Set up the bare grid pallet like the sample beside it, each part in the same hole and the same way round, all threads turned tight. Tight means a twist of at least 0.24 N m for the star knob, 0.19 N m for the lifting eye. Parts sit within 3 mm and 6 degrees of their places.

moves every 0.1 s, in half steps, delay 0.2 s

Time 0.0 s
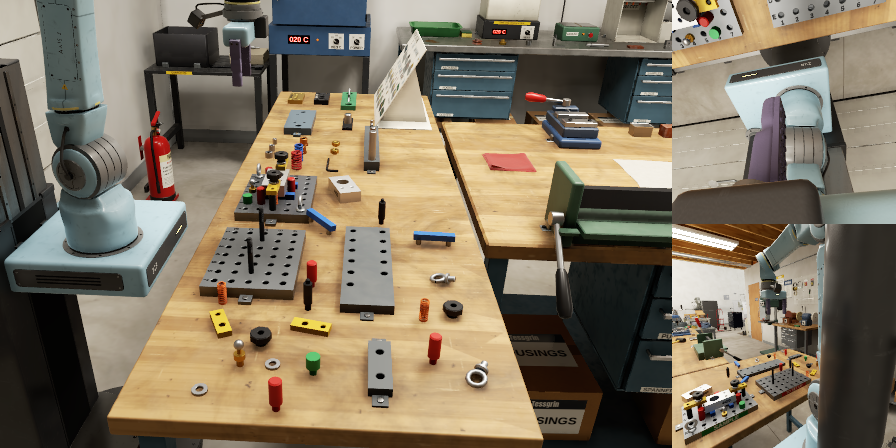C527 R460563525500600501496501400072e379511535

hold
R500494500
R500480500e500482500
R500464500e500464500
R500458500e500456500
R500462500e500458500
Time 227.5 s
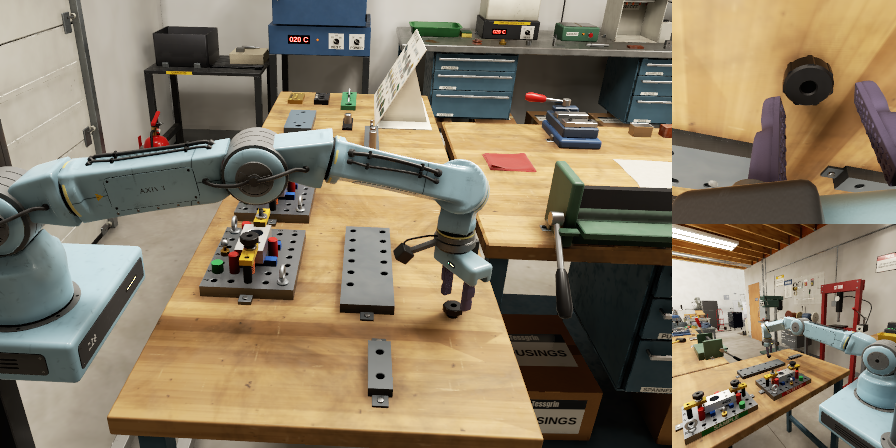C527 R552644469500600501546501411043e472584462

R500522506
R500524500
R501520499
R501514499
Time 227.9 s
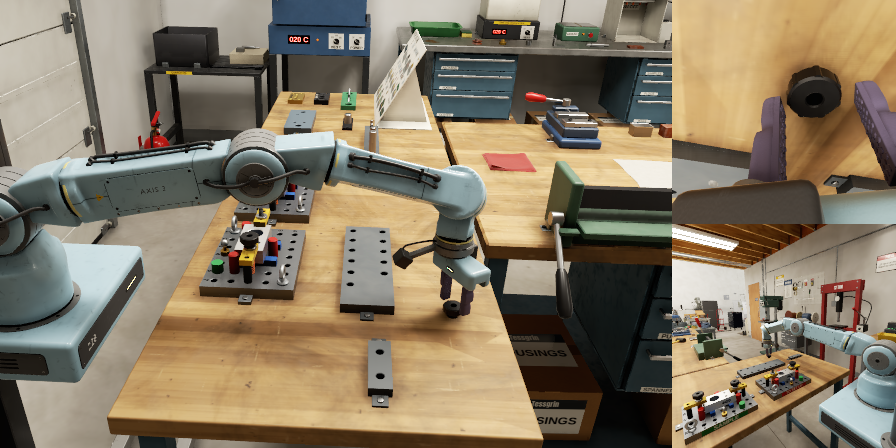C527 R552648470501600501546500411043e472584463

hold
hold
hold
R500500500500500500460
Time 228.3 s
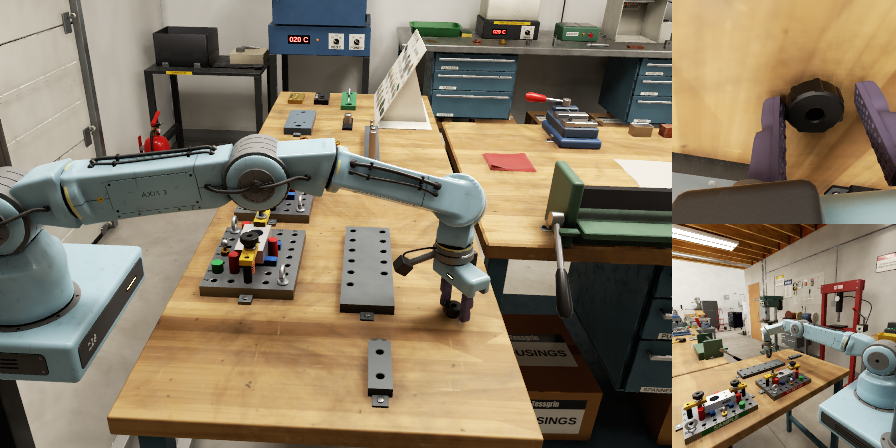C527 R553650469501600501546500411043e472586463

R500500500500500500460
R500500500500500500460
R500500500500500500466
hold
hold
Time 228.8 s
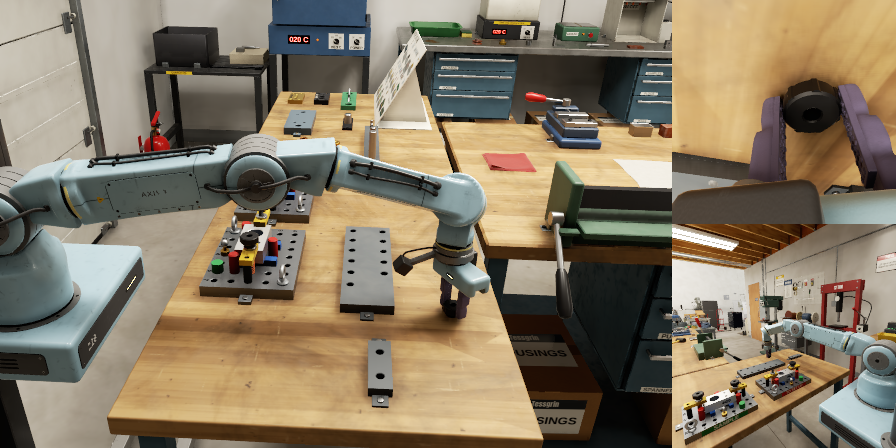C527 R553650469501600501546500411033e472586463

R499488501500494500500
R496468502500486500500
R486456506500476500500
R469456515500466500500
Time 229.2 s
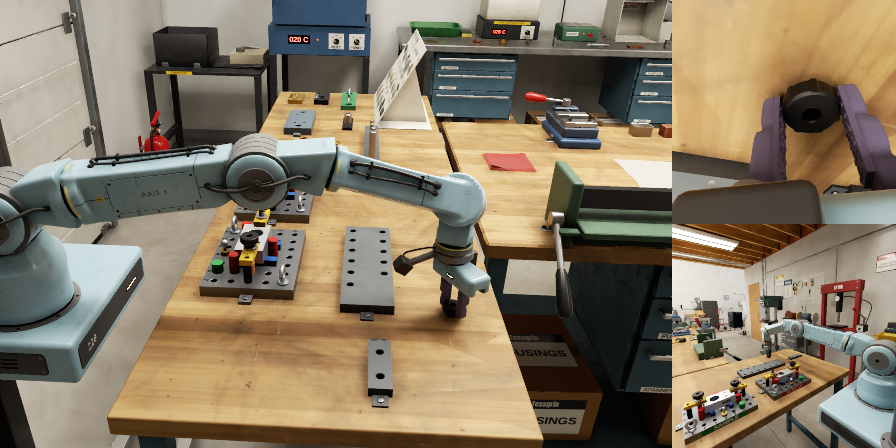C527 R553650470501600501548500412033e472586463

R457462523500460500500
R444462530500458500500
R429464538500458500500
R415462544500458500500
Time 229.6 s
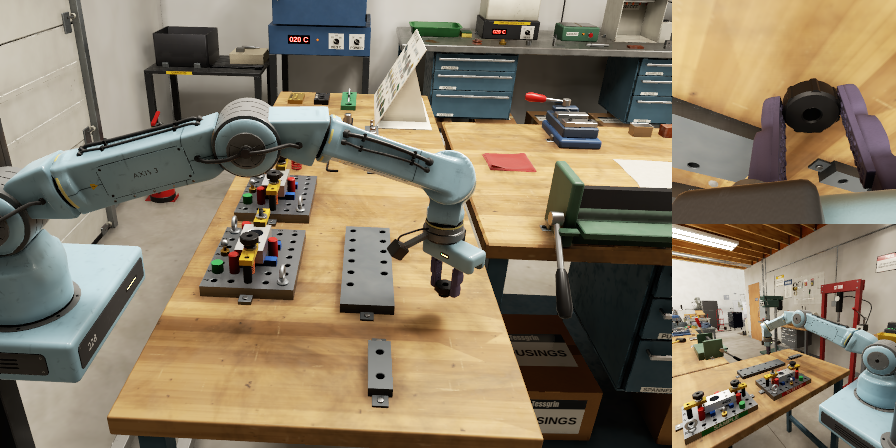C527 R547641473501600501567500426033e468570463

R408462548499460501500
R404468550499460501500
R404472550500462500500
R405472551501466501500
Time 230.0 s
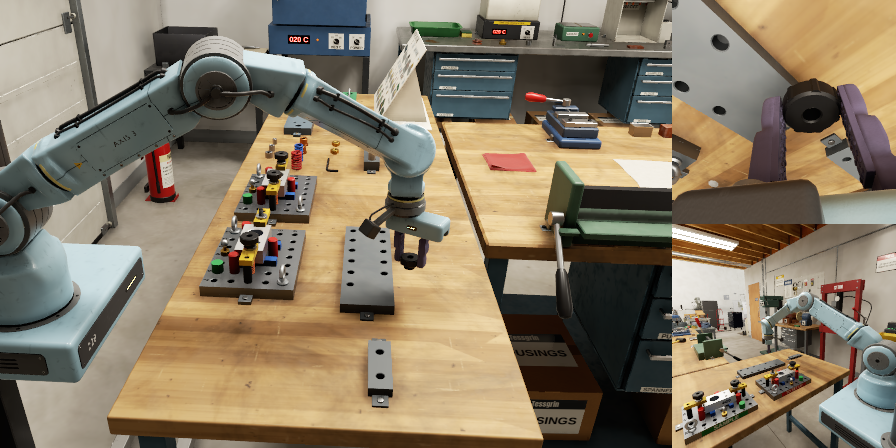C527 R530633481501600501586499450033e457548464

R404474553500464503500
R404478550499464501500
R404480550500466500500
R403480551500466500500
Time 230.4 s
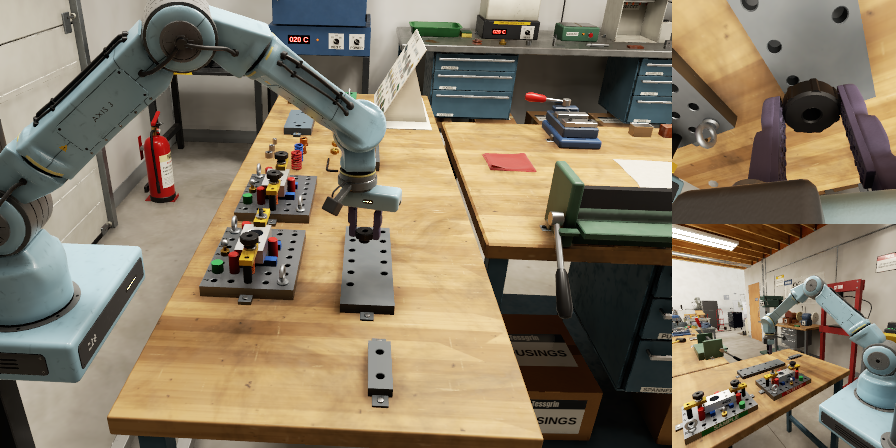C527 R509627493501600501597500476033e445533466

R404482553500462500500
R403484551500460500500
R404488550500460503500
R407494550500456503500
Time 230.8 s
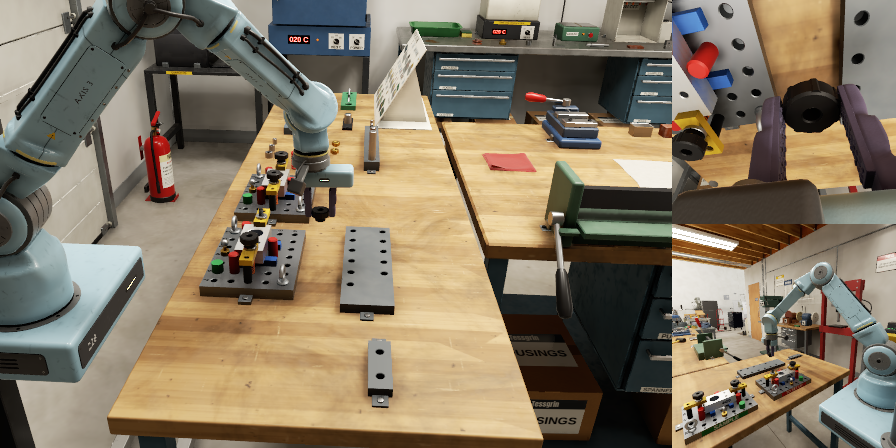C527 R488623504501600500600499503033e433522468

R412502547500448500500
R424510541500446500500
R450518527500450500500
R476520514500462500500
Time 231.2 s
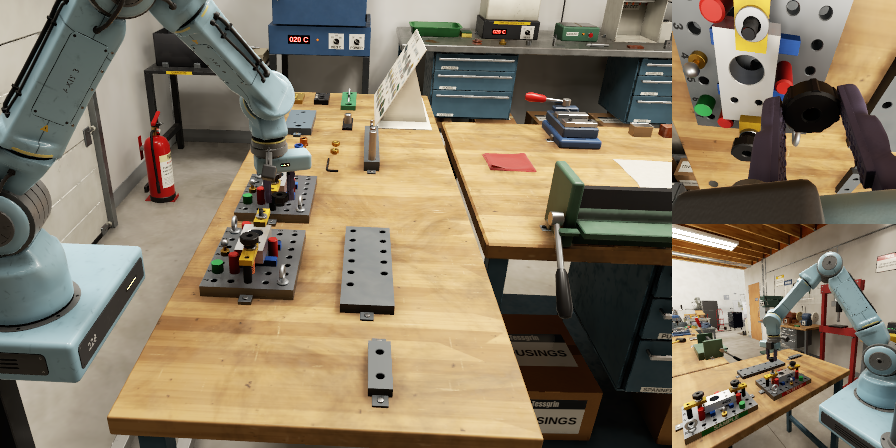C527 R468621514501600501593499536033e424516471

R489512506501480501500
hold
R501500499500500500500
hold
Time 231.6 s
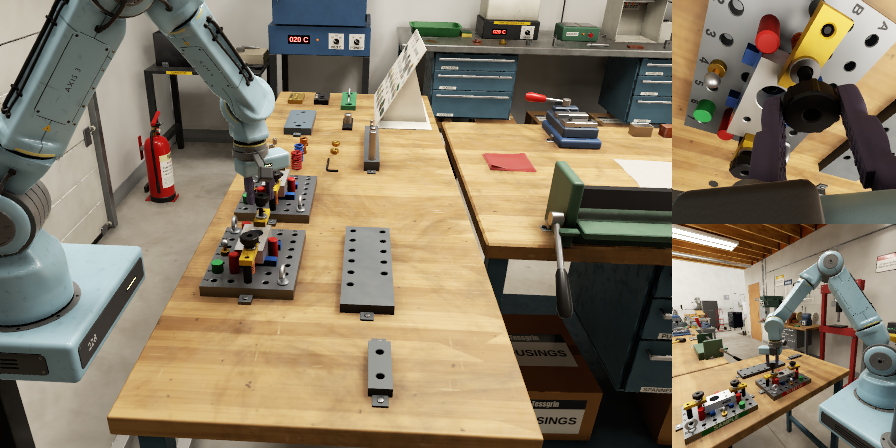C527 R460625518500600501579499561033e424517472

hold
R500504500
R500510500
R500512500
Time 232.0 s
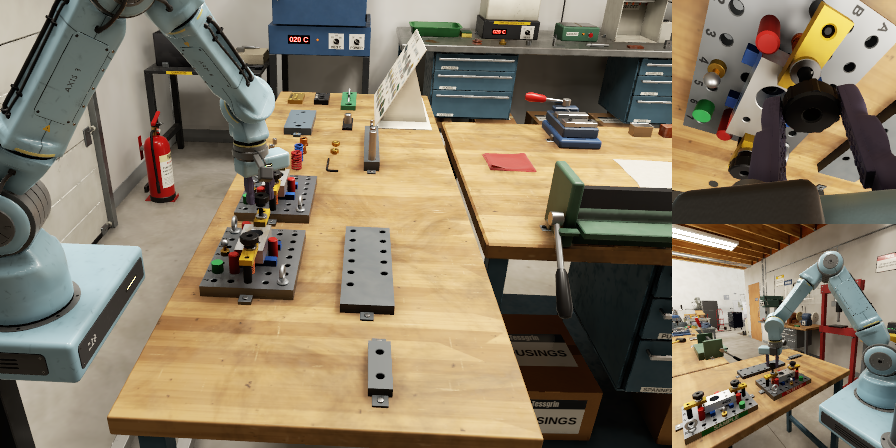C527 R460625518500600501579499561033e424517472

R500510500
R500510500
R500510500
R500510500
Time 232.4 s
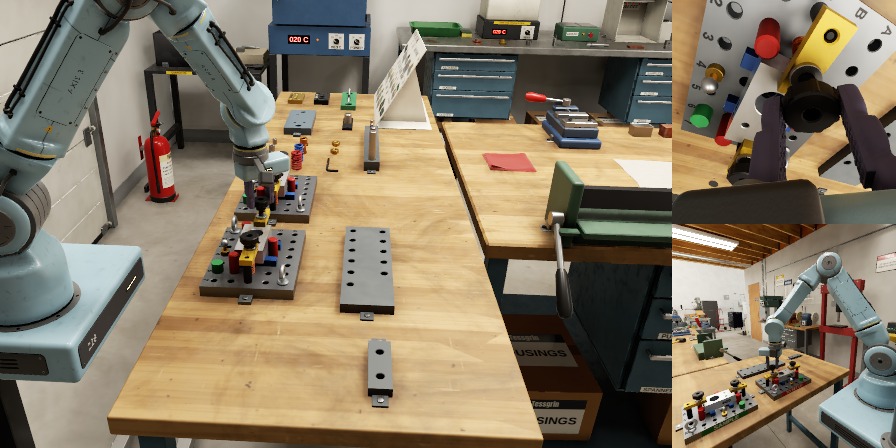C527 R460627518500600501579499561033e425518472

R500510500
R500510500
R500508500
R500500500
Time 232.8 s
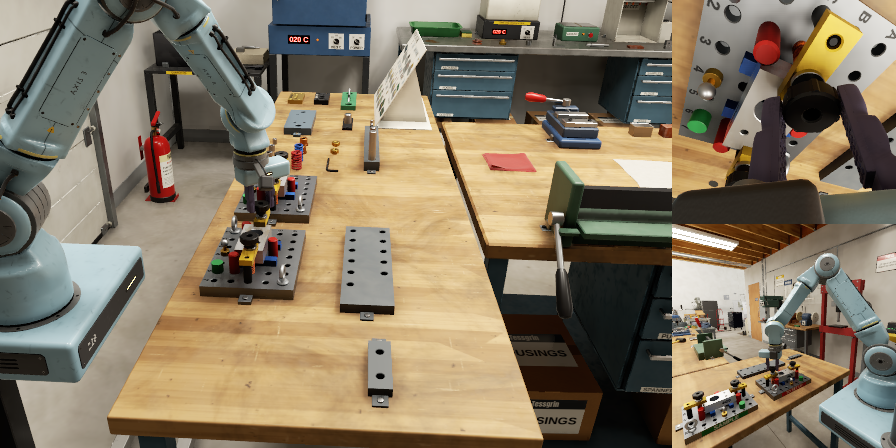C527 R460629518500600501580499561033e427518473

hold
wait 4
R500500500499506501500
R500500500499518501500
R497500506499556501500
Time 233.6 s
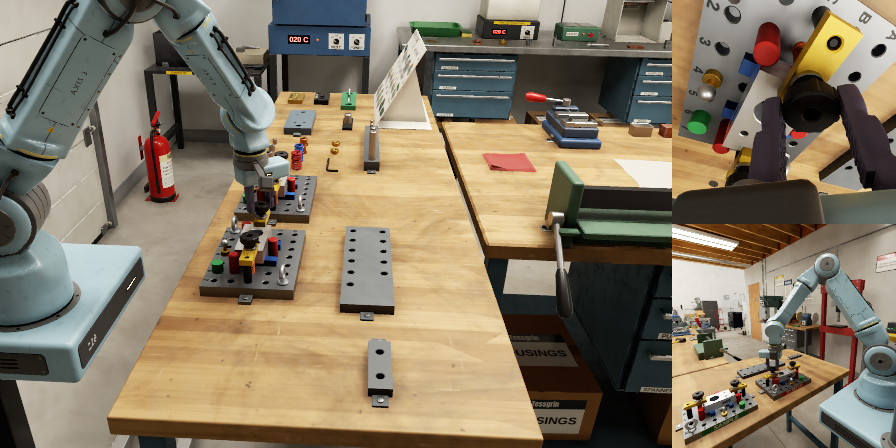C527 R460629518500600501580499560033e427519473

R498500511499592501500
R498500514499610501500
R502500516499614501500
R506500514499614501500
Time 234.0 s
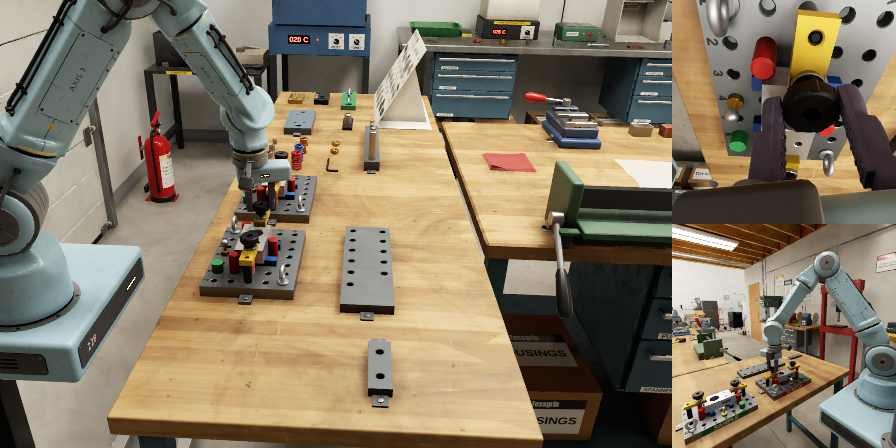C527 R460629520500600500599500516033e425518477

R507500512499614501500
R512500511499614501500
R513500509500614500500
R516500507500614500500
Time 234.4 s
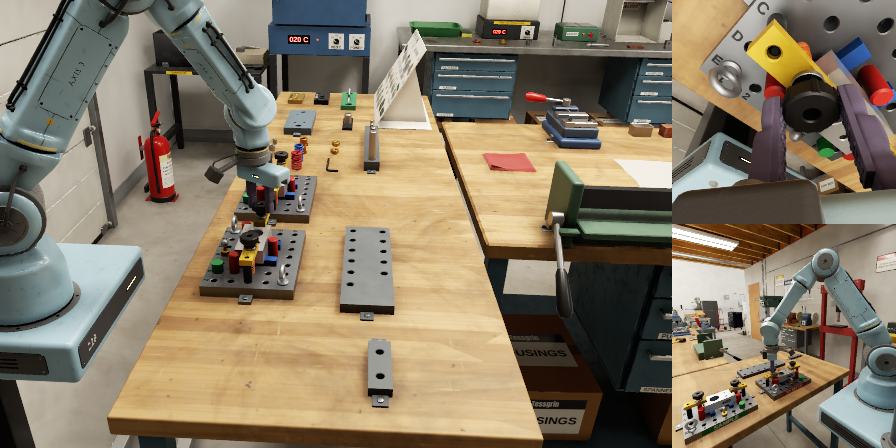C527 R461630523500600500578500437033e421518485

R516500504500614500500
R517500499500614500500
R517500497500614500500
R515500492499614499500
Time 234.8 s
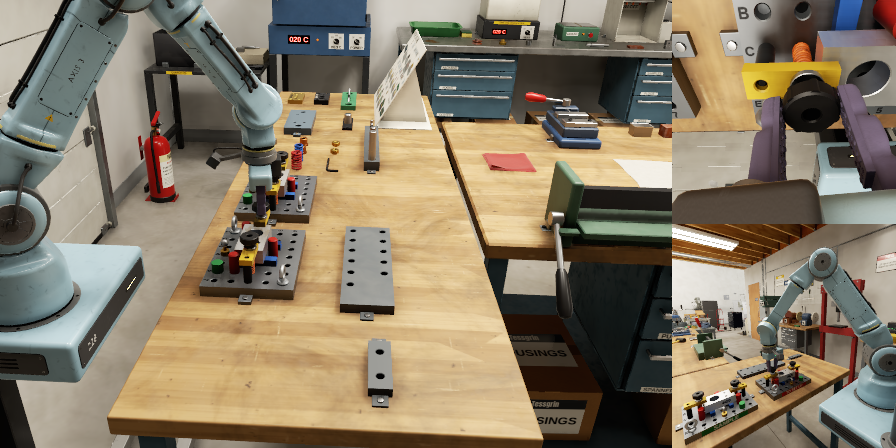C527 R464630525499600500504500400033e418519492

R514500491499612499500
R511500488500612500500
R511500485500614500500
R507500484497612500500
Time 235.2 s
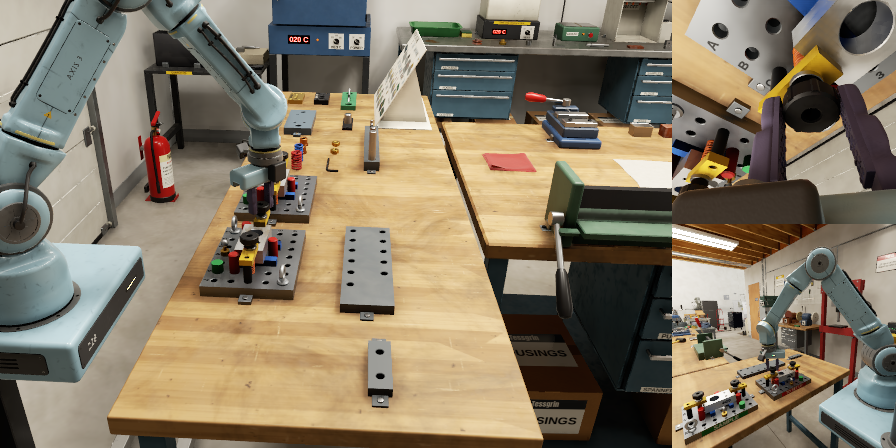C527 R467630523499600500427500431033e416520498

R504500484497612500500
R499500483499612499500
R497500483499614499500
R494500486500610500500
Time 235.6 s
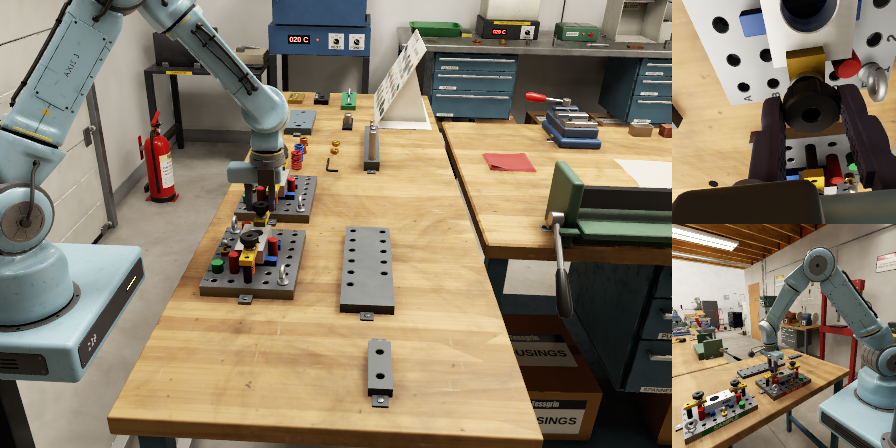C527 R468630520499600500400499509033e412522505

R493500488499604499500
R496498493499566499500
R500498497500524500500
hold
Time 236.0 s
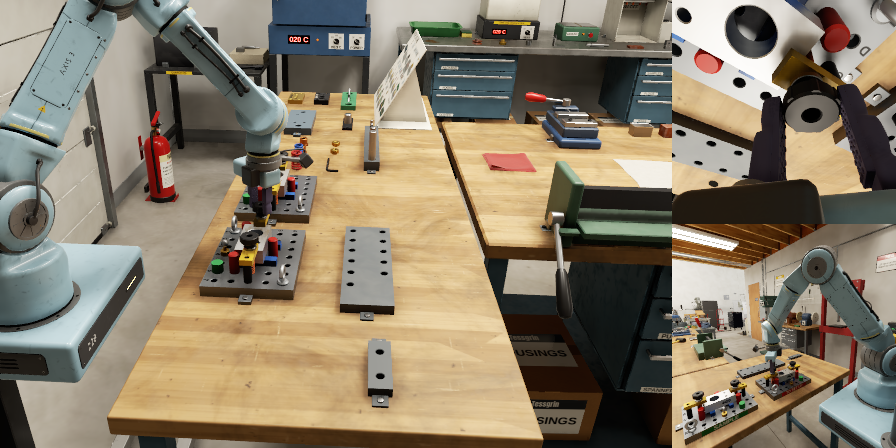C527 R466630517499600500435499576033e407524512

hold
R506498497500492500510
R508498497499480499508
R509502503500442500500
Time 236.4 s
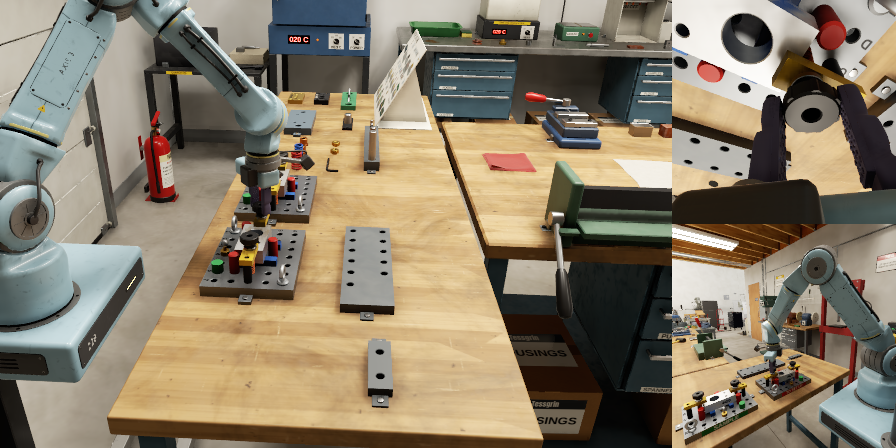C527 R467630517499600501437499578036e407524513

R507502512500404500500
R509500517500386500500
R506500520501382501500
R501500520501384501500
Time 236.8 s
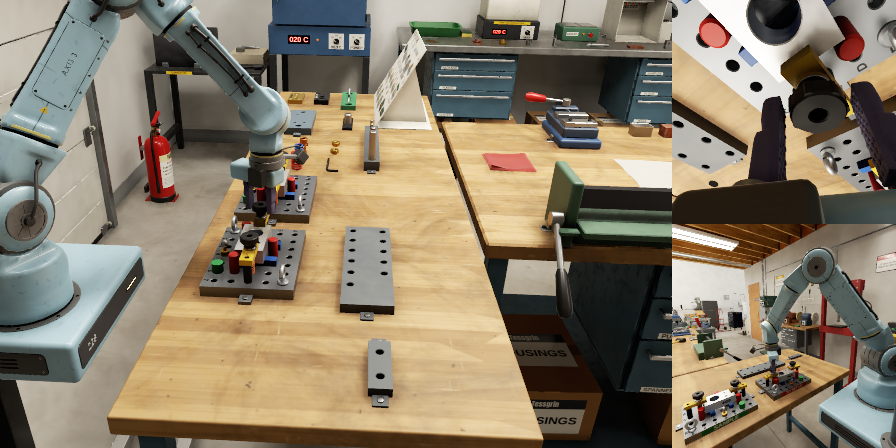C527 R468630518500600500408500538041e410523509

R498500520500382500500
R492500520500384500500
R488500516500384500500
R485500513500384500500
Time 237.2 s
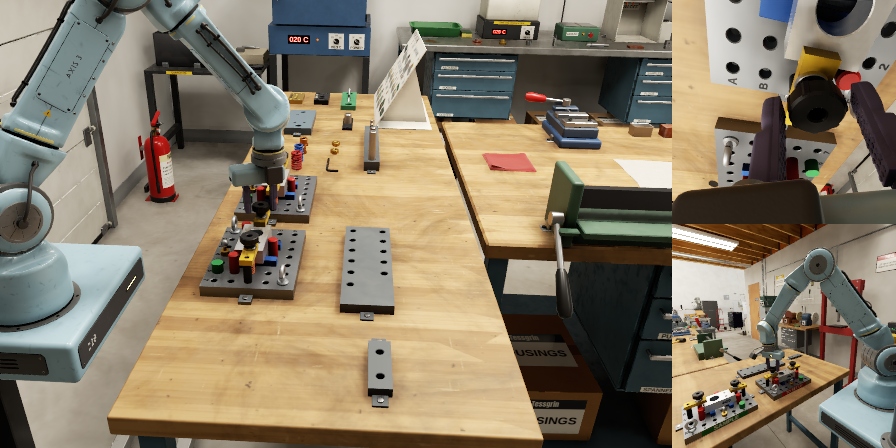C527 R468630523500600500418500443041e415521501

R482500511500386500500
R482500505501384501500
R480500501501384501500
R480500495500382500500
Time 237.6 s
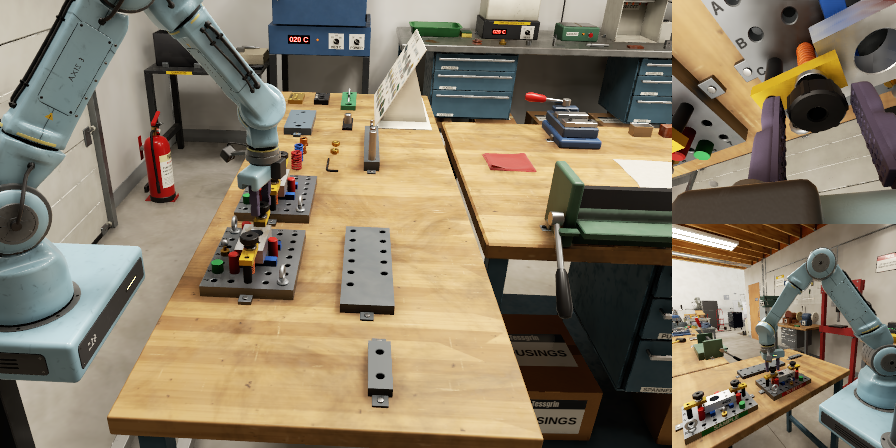C527 R465630525500600500479500402041e417520496

R481500494500382500500
R483500489500384500500
R485500486500382500500
R491500483500382500500
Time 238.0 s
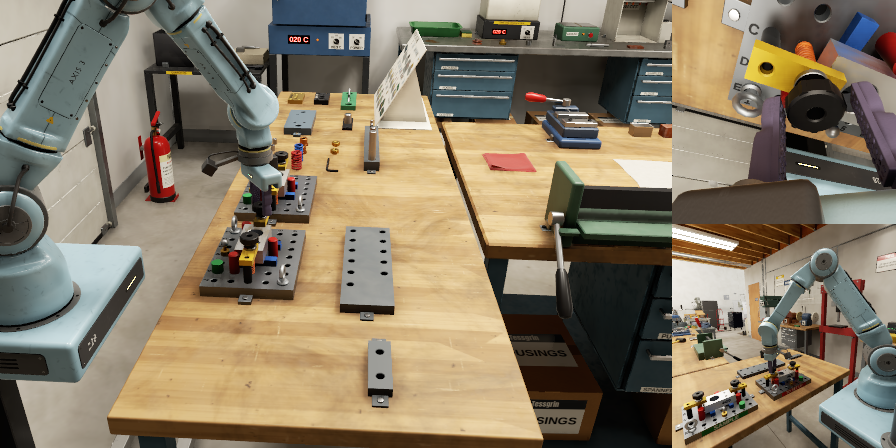C527 R461630524499600500562501422041e420519488

R494500480500382500500
R499500480501386501500
R502500480501384501500
R506500481500386500500
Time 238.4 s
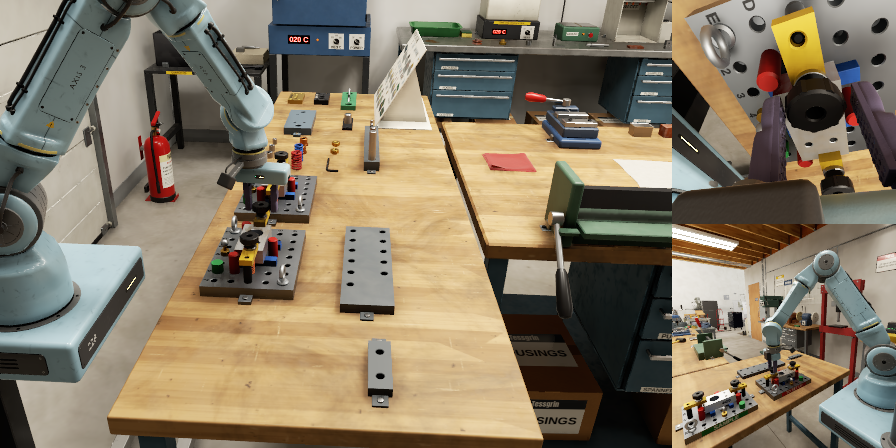C527 R459630521500600500600500497041e423518480

R509500484500386500500
R512500490501388501500
R517502494501392501500e524514471
R514500497501426499500e515508484
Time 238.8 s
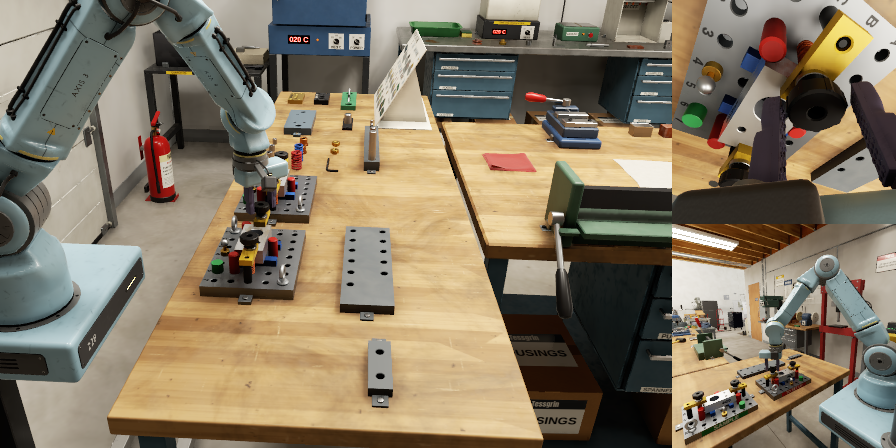C527 R460630517499600500567501574041e428519472

R504500498500470500500
hold
hold
R500500503500506500460
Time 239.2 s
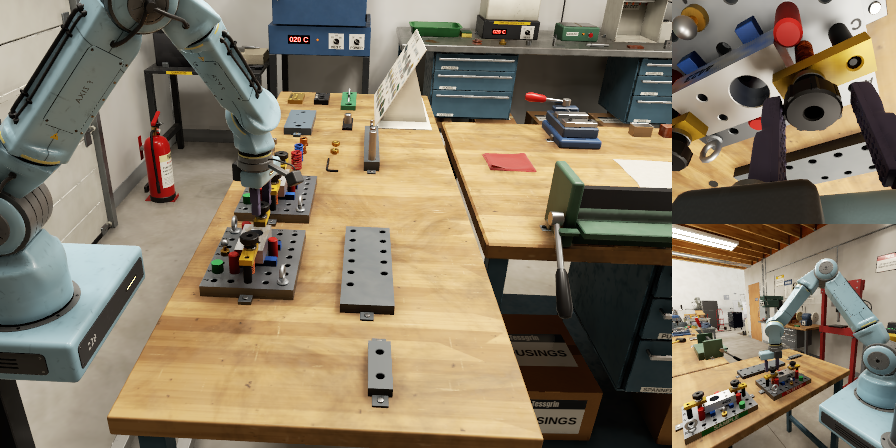C527 R463630516499600500530500596041e432521467

R499500504500518500500
R493500507500554500500
R489500509500592500500
R489500512500608500500
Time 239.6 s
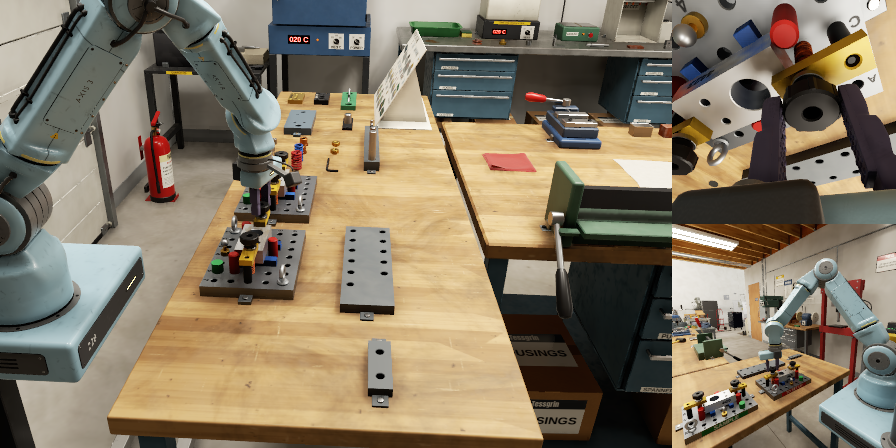C527 R462630517499600500540500591033e431521468

R489500515500612500500
R493500516500614500500
R496500519500616500500
R502500518500616500500
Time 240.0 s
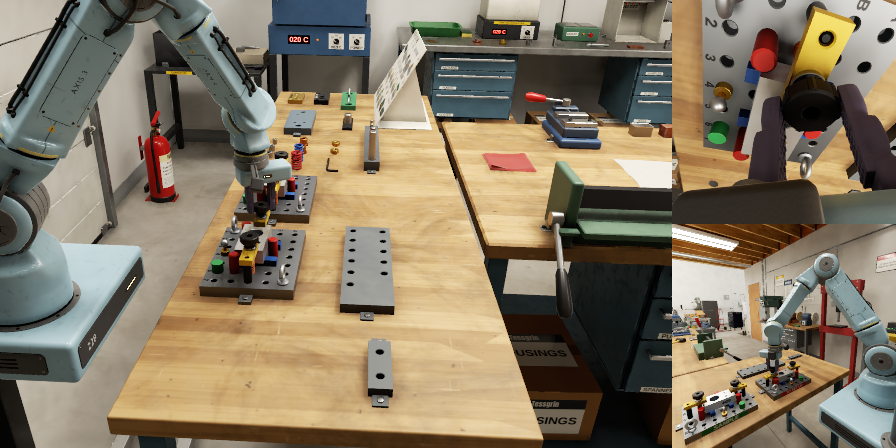C527 R460630519499600501594501535033e427519475

R505500518499618501500
R509500517499618501500
R512500514500616500500
R515500511500618500500
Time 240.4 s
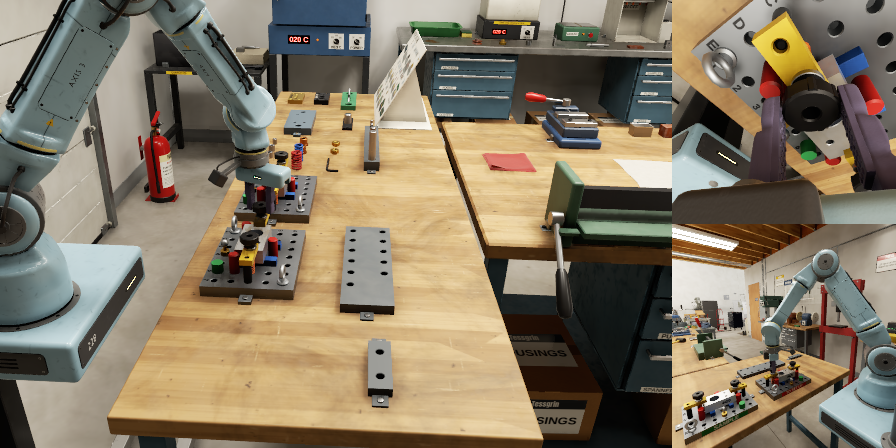C527 R460630522499600500587501451033e422518483

R517500508500616500500
R519500504500618500500
R518500501499620501500
R520500497499618501500
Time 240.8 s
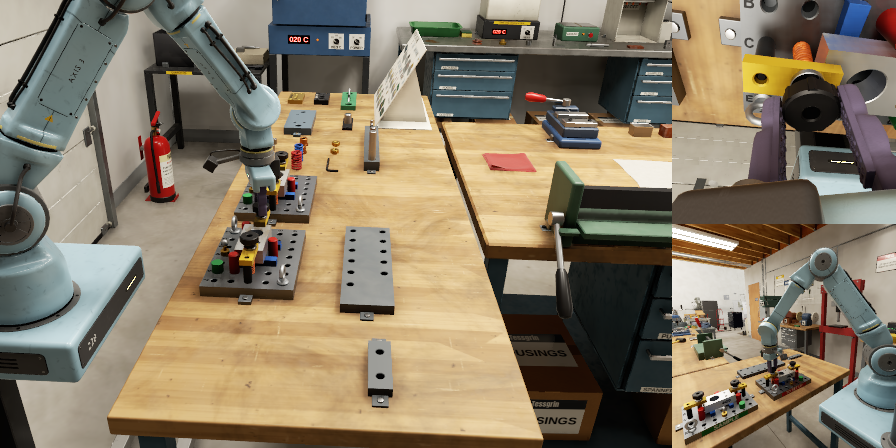C527 R463630525499600501518501402033e419519491

R518500492500620500500
R515500490499620499500
R514500485497618500500
R509500484499616501500
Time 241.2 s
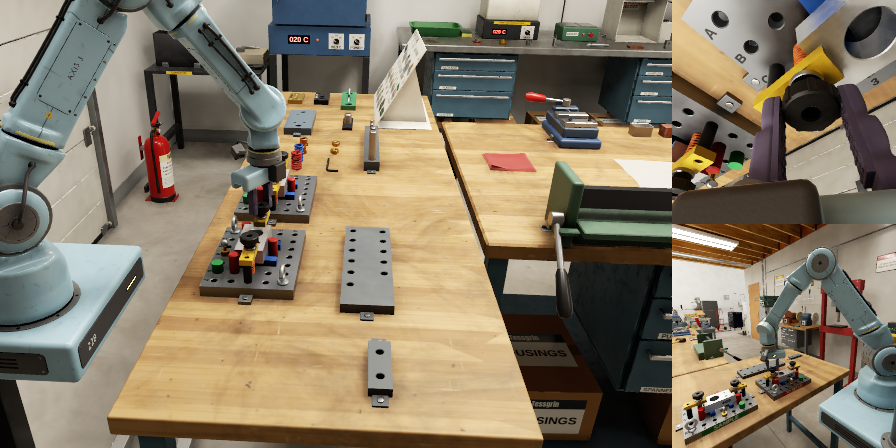C527 R466630524499600501435500424033e416520497

R506500481499616501500
R501500482499618501500
R498498482499616501500
R494498483499616501500
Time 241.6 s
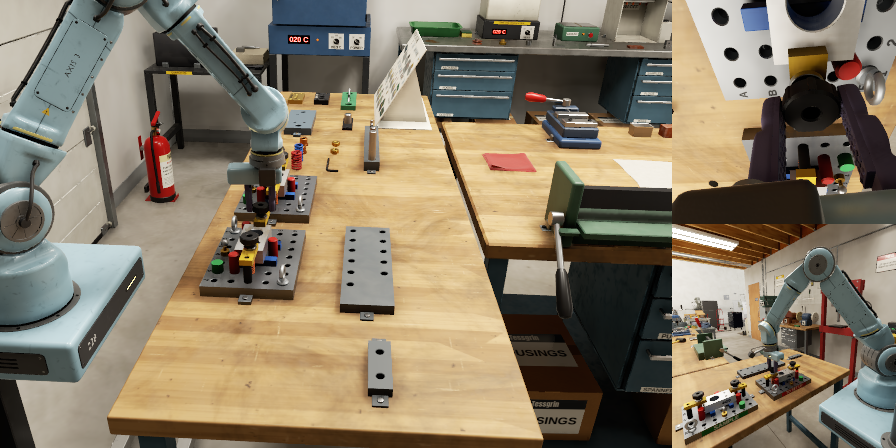C527 R468630521500600501400500501033e413522504

R491498483499612501500
R493498490499578501500
R497498494499532501500
hold
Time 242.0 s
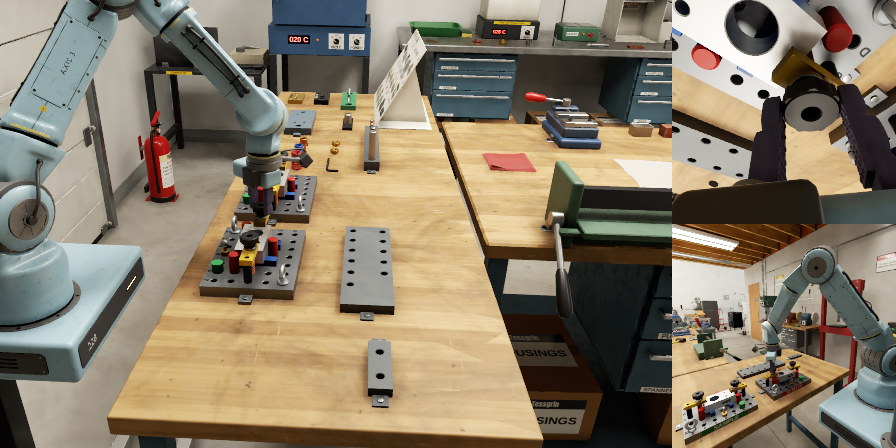C527 R467630518500600501433499574033e408524512

R499498499500500500500
hold
R500498497500500500510
R503498497500494500508
R506498497500486500500
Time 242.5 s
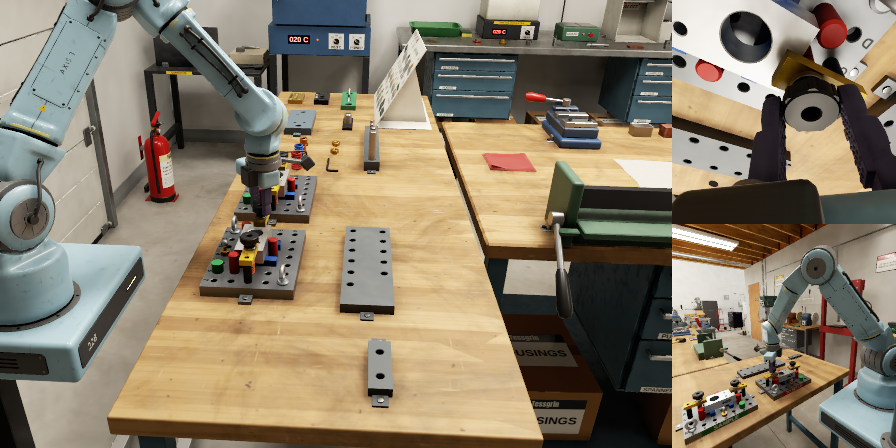C527 R466630518500600501439499579033e407524513

R509502503500450500500
R509502511500410500500
R509500517500388500500
R506500520500384500500
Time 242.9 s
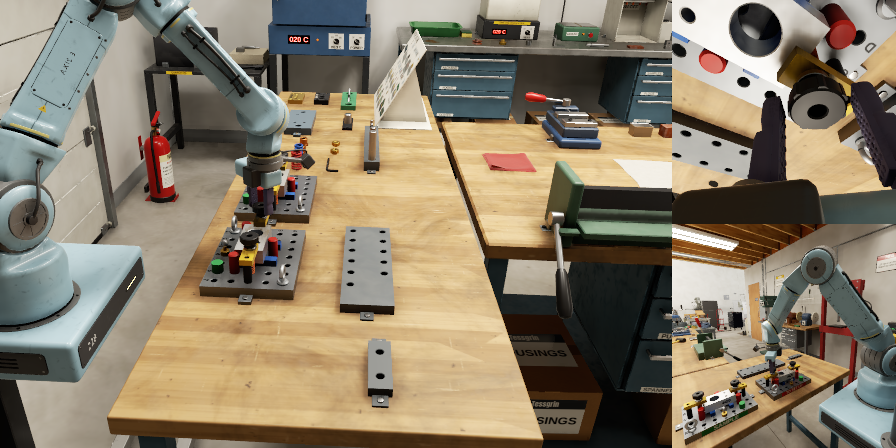C527 R467630517500600501427499568041e408524511

R501500520500382500500
R496500519501384501500
R494500519501382501500
R492500517500382500500
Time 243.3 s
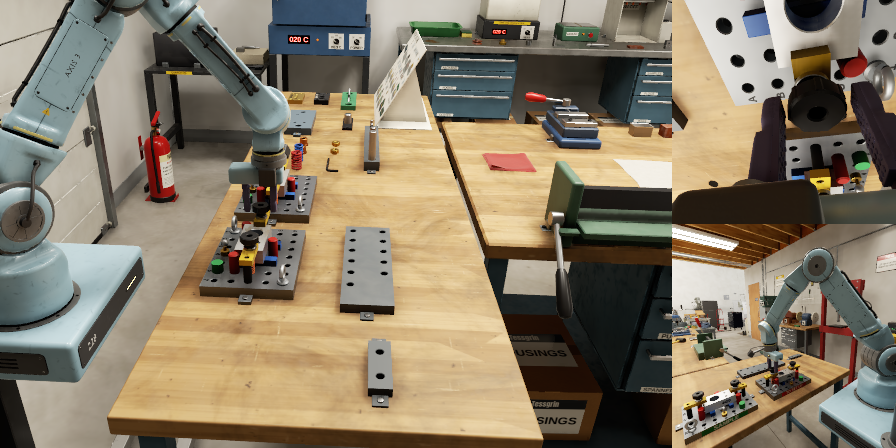C527 R468630522500600500402500479041e414522503

R486500515500384500500
R482500511500382500500
R480500506500384500500
R480498503500384500500
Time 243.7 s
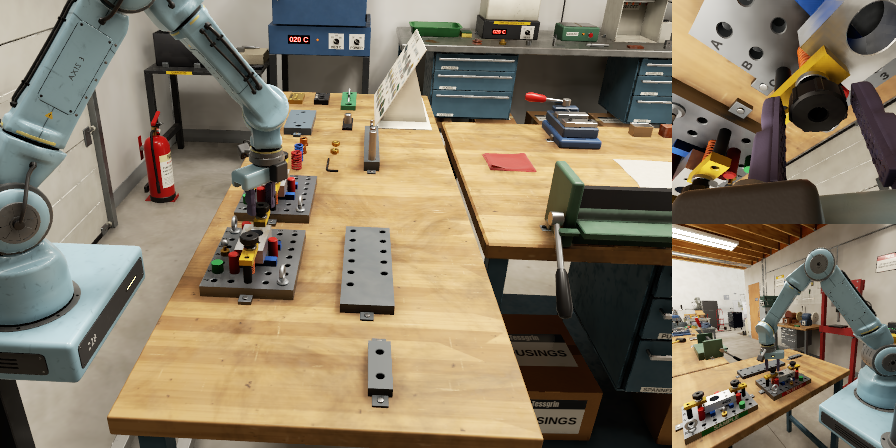C527 R467630525499600501445500416041e417521498

R480500498500384500500
R481500494501384501500
R483500489501382501500
R487500485501384499500
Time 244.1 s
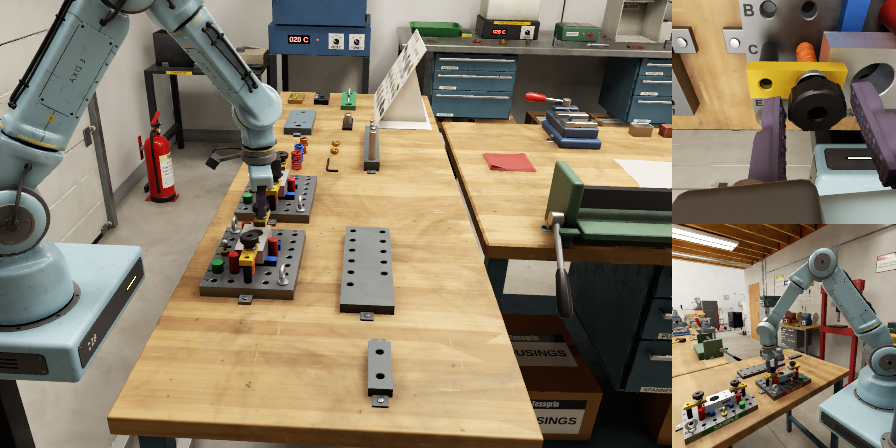C527 R462630525499600500528500404041e419519491

R488500483501382499500
R492500482500384500500
R498500482500382500500
R501500479500382500500
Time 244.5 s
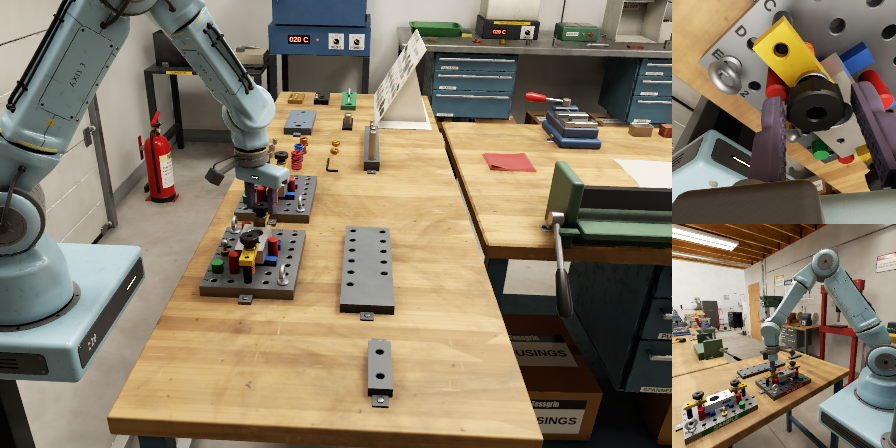C527 R459630522499600501592501461041e422518483

R505500480500386500500
R509500484501388501500
R514502488501388501500
R517502491501390499500
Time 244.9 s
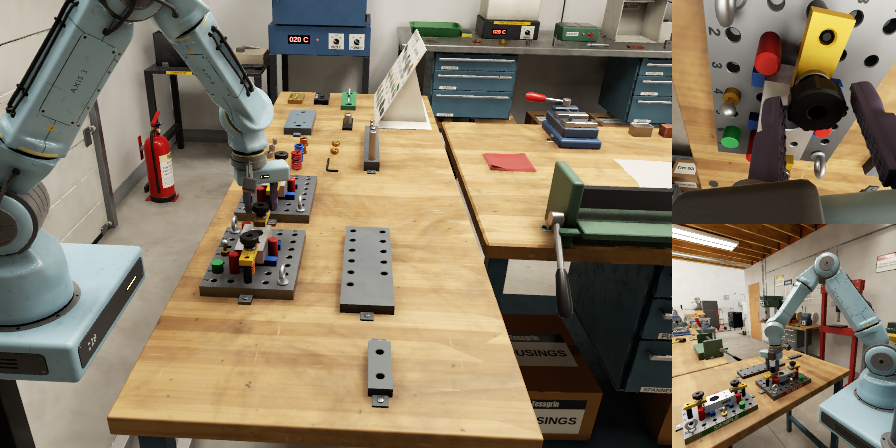C527 R459630518500600500589500545041e427519474

R514500497501418499500
R506500500500464500500
hold
R500500500500500500500
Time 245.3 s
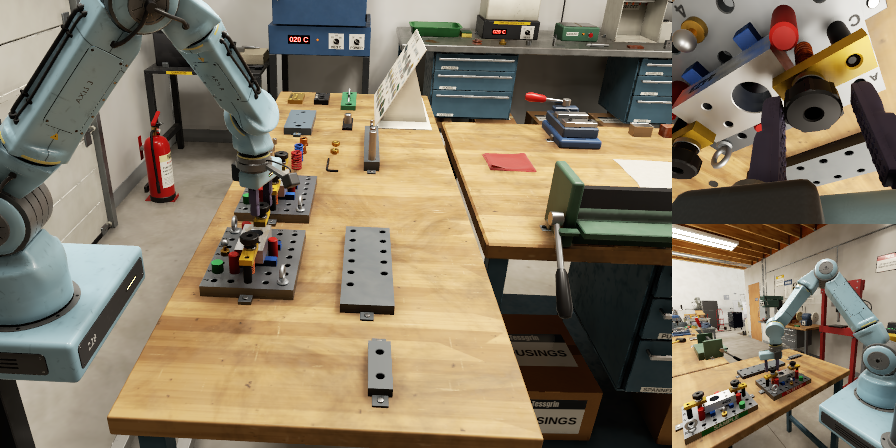C527 R462630516500600500534500594041e432521467

R500500500
R500500500500500500460
R499500501500504500500
R499500501501510501500
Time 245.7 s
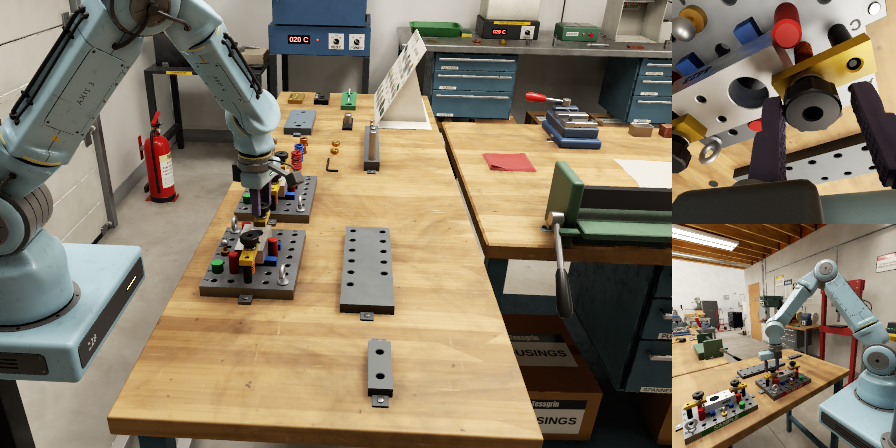C527 R463630516500600500530500595041e432522467

R496500504501538501500
R490500507499578501500
R488500510499604501500
R489500515500614500500
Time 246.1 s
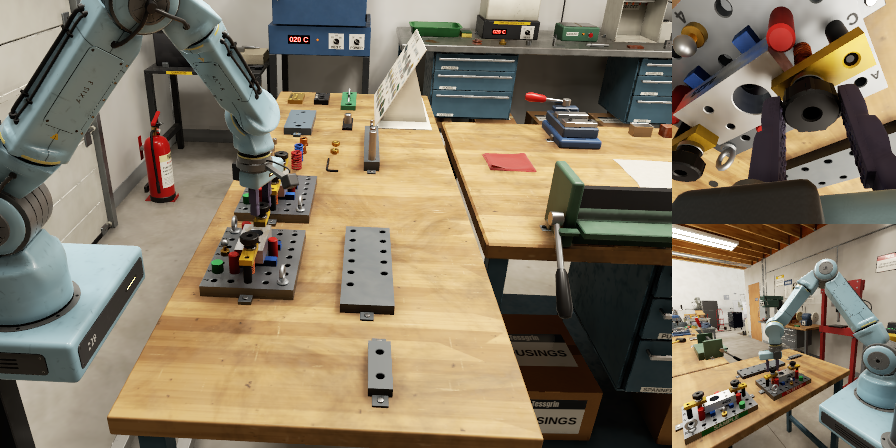C527 R462630517499600501548500587033e432521468

R492500514499614501500
R495500517499616501500
R499500518499616501500
R502500518499618501500
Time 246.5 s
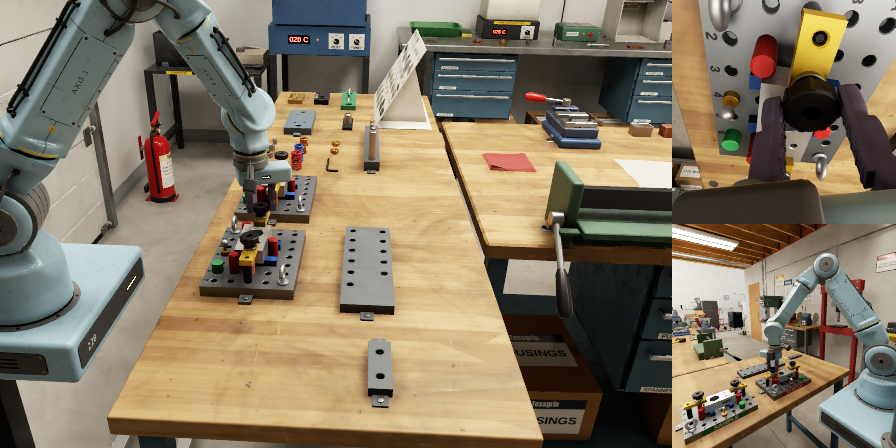C527 R460630519499600501597500523033e427519475

R506500517499616501500
R510500515499620501500
R513500512499618501500
R516500509499618501500e482506540
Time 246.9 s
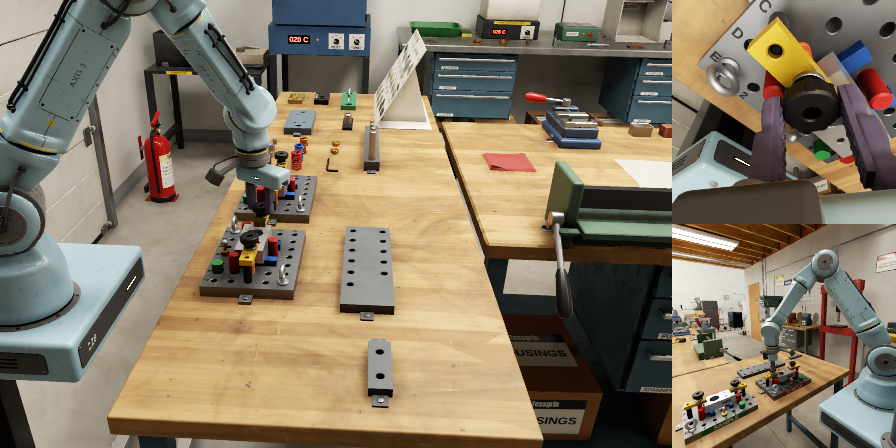C527 R460630523499600501580501440033e422518484

R517500505500618500500e482506540
R517500502500616500500
R518500498499618501500
R517500494497618500500
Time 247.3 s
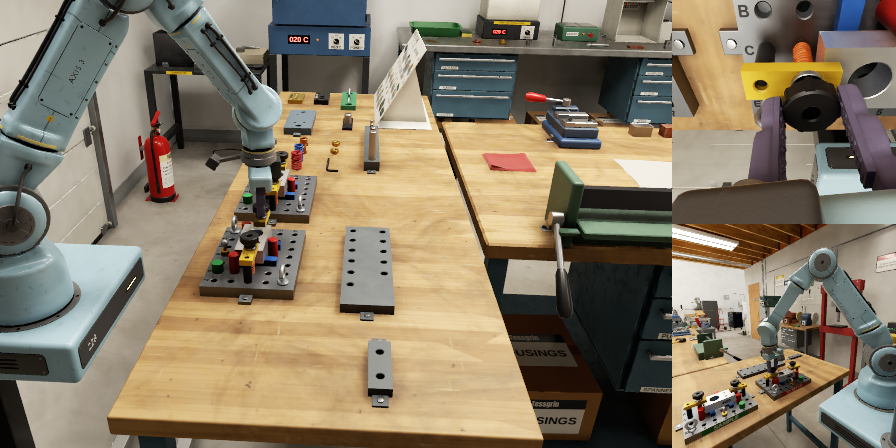C527 R463630525499600501505501400033e419519492

R515500490497618500500
R512500487497618500500
R511500485497618500500
R507500484499616501500
